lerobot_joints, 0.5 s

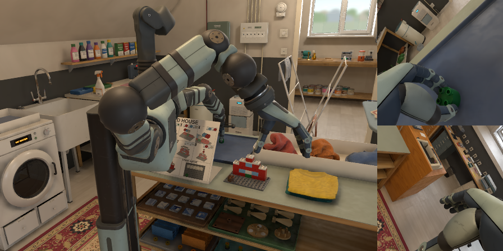R joints 170 59 50 103 84 -19 -53, 435 -355 442, 0 0 -100, 100 0 0, 81, tips 13 -10 103, 18 89 104, 3 90 105, -11 90 102. L joints 103 63 -12 52 15 -10 18, 296 784 25, -1 -1 -100, -1 -100 1, 25, tips 13 -20 104, 20 -57 105, 5 -58 105, -8 -34 54. Torso joints 795. Base. Camera 311 -975 701, -12 94 -31, 99 12 -2
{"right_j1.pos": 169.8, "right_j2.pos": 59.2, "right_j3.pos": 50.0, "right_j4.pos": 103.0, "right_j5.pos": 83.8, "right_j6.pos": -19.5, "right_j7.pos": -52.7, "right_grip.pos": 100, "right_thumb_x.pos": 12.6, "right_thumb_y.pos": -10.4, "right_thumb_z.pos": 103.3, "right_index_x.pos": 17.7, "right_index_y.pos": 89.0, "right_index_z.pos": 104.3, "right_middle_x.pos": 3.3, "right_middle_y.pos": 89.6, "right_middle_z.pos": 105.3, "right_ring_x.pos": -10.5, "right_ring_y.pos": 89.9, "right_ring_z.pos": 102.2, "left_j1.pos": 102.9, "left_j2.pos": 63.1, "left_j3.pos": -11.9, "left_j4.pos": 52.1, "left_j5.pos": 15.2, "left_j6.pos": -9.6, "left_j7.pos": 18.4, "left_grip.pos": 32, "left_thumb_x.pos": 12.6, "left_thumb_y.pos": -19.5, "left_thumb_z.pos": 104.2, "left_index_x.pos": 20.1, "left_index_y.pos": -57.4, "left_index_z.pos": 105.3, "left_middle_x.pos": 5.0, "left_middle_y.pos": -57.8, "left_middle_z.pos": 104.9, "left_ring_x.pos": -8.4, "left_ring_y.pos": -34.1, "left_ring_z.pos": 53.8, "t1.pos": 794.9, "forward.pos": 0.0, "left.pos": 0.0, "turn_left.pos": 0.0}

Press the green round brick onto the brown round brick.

{"right_j1.pos": 169.8, "right_j2.pos": 59.2, "right_j3.pos": 50.0, "right_j4.pos": 103.0, "right_j5.pos": 83.8, "right_j6.pos": -19.5, "right_j7.pos": -52.7, "right_grip.pos": 100, "right_thumb_x.pos": 12.5, "right_thumb_y.pos": -10.3, "right_thumb_z.pos": 103.3, "right_index_x.pos": 17.8, "right_index_y.pos": 89.0, "right_index_z.pos": 104.3, "right_middle_x.pos": 3.3, "right_middle_y.pos": 89.6, "right_middle_z.pos": 105.3, "right_ring_x.pos": -10.6, "right_ring_y.pos": 89.9, "right_ring_z.pos": 102.2, "left_j1.pos": 102.8, "left_j2.pos": 63.1, "left_j3.pos": -11.9, "left_j4.pos": 52.0, "left_j5.pos": 15.2, "left_j6.pos": -9.6, "left_j7.pos": 18.4, "left_grip.pos": 12, "left_thumb_x.pos": 14.7, "left_thumb_y.pos": -38.5, "left_thumb_z.pos": 98.4, "left_index_x.pos": 19.1, "left_index_y.pos": -47.4, "left_index_z.pos": 102.3, "left_middle_x.pos": 5.0, "left_middle_y.pos": -49.8, "left_middle_z.pos": 102.0, "left_ring_x.pos": -8.4, "left_ring_y.pos": -33.8, "left_ring_z.pos": 50.7, "t1.pos": 794.9, "forward.pos": -0.1, "left.pos": 0.0, "turn_left.pos": 0.0}
